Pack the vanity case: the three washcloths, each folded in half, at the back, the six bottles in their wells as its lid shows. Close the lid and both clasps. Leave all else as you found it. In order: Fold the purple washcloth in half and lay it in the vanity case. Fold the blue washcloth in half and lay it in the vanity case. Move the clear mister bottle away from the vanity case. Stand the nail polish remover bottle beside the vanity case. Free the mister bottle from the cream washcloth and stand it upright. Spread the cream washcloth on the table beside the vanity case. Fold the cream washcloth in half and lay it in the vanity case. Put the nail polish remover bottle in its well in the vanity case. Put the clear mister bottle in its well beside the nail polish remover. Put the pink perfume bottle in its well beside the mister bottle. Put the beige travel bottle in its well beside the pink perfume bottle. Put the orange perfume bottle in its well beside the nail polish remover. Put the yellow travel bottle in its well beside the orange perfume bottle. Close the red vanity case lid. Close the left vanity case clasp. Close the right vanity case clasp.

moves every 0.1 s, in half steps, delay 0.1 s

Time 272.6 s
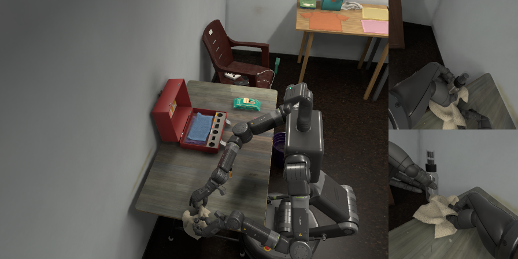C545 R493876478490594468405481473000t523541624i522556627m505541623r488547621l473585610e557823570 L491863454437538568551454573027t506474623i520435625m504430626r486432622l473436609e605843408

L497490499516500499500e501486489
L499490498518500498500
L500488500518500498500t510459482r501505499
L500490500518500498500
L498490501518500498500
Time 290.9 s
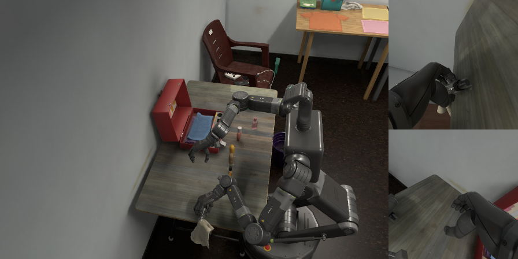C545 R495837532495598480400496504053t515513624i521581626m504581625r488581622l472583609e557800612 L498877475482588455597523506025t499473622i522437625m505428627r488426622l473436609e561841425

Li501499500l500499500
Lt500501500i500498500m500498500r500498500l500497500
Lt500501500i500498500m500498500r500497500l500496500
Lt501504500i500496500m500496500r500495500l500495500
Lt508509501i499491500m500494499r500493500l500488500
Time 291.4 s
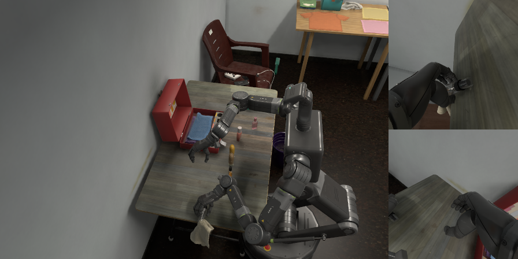C545 R495837532495598480400496504053t515513624i521581626m504581625r488581622l472583609e557800612 L498877475482588455597523506033t499476622i523433625m505424627r488422622l473432609e561841425

Lt511507502m499498499r500496499l500490500
Lt511503502m499502499r500500499
Lt508500501i499498500r500504500
Lt507499501r500504500
Lt508499501r500504500
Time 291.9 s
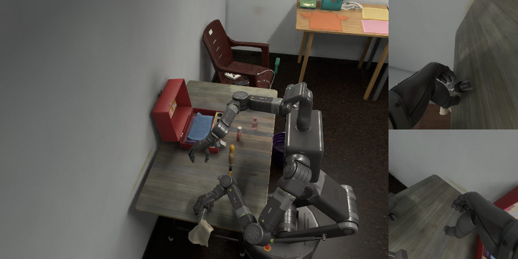C545 R495837532495598480400496504053t515513624i521581626m504581625r488581622l472583609e557800612 L498877475482588455597523507043t510483624i522425625m504424626r488421622l473422609e561841425

L501498502t508499501
L501498502t509499500
L501498502t508500500
Lt508500500
L503498501
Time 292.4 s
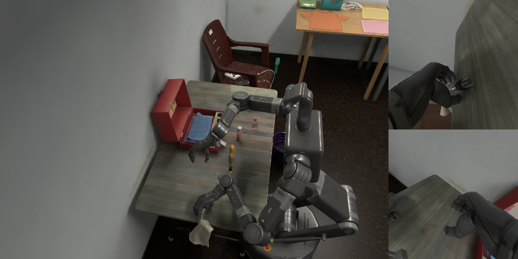C545 R495837532495598480400496504053t515513624i521581626m504581625r488581622l472583609e557800612 L498876475482588455597523506042t515481624i521425625m504424626r488424622l473422609e561841425

hold
hold
Lt503501500
hold
Lt502501501
hold
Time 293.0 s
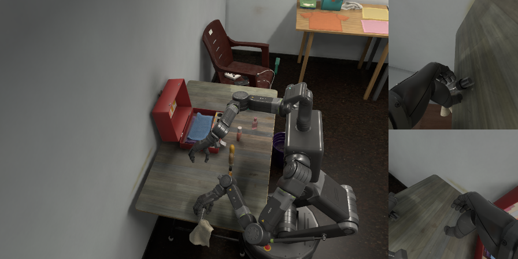C545 R495837532495598480400496504053t515513624i521581626m504581625r488581622l472583609e557800612 L498876475482588455597523506042t517481624i521425625m504424626r488424622l473422609e561841425

Lt502502501
L503500501t501502500e513518508
Le526534514
Lt500502500e531540517
Le530538519
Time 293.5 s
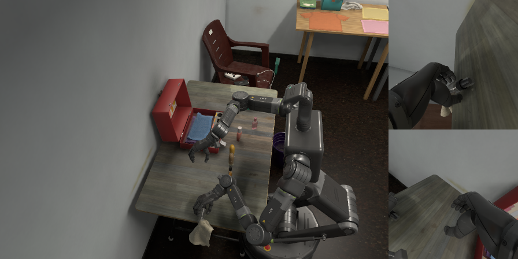C545 R495837532495598480400496504053t515513624i521581626m504581625r488581622l472583609e557800612 L498876475482588456597523507042t517481625i521425625m504424626r488424622l473422609e565846427

Rt500498500i500502500m500502500r500502500l500502500 L503498501e525528517
L504494501t500503500e511514509
Rm500501500 L504486499
L503476497t499500500
L501464496504498501500t499498500
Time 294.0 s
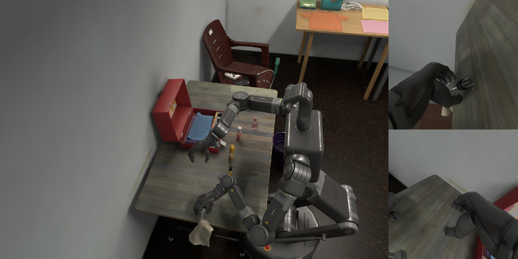C545 R495837532495598480400496504057t515511624i521583626m504583625r488583622l472585609e557800612 L498875475482588456597523506045t516484625i521425625m504424626r488424622l473422609e568850429

R502498499 L499456492515496499500t499498500
R501498497 L499452485522492497500
R502498495 L499452484527490497500
R501500491 L498458482527490499500
R502502489497500499500 L498464477528490501500
